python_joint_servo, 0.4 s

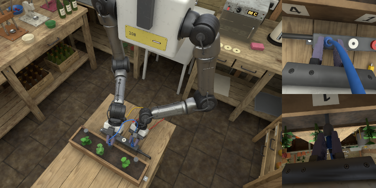R joints -3 -9 -27 94 -23 -60 22, 443 -3 141, 60 7 -80, -12 99 0, 14. L joints 2 23 -57 96 -19 -56 63, 361 92 65, 61 -7 -79, -12 -99 0, 24. Torso joints 593. Base. Camera 753 290 1085, -56 -25 -79, -45 89 4
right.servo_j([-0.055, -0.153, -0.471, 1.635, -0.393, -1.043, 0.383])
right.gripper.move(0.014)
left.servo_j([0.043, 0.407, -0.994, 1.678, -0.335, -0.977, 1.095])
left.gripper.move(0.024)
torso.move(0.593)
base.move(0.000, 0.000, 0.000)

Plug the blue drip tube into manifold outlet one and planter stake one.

right.servo_j([-0.057, -0.153, -0.472, 1.639, -0.393, -1.045, 0.382])
right.gripper.move(0.036)
left.servo_j([0.041, 0.408, -0.994, 1.678, -0.334, -0.976, 1.095])
left.gripper.move(0.036)
